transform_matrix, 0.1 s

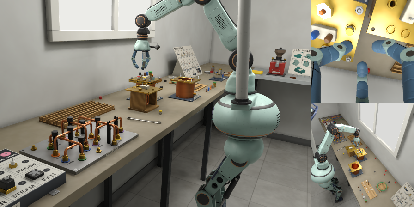R 515 92 1065, 0 -1 -100, 26 97 -1, 34, tips 0 -25 147, 22 12 146, -22 12 146. Base. Camera -292 1450 1306, 44 -85 -28, -88 -47 5
matrix: -0.965 0.262 -0.004 0.515 0.262 0.965 -0.006 0.092 0.002 -0.007 -1.000 1.065; gripper: 0.034; thumb: 0.000 -0.025 0.147; index: 0.022 0.012 0.146; middle: -0.022 0.012 0.146
base: 0.000 0.000 0.000

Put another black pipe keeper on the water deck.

matrix: -0.959 0.285 -0.004 0.522 0.285 0.959 -0.006 0.051 0.002 -0.007 -1.000 1.062; gripper: 0.035; index: 0.022 0.012 0.147; middle: -0.021 0.012 0.146
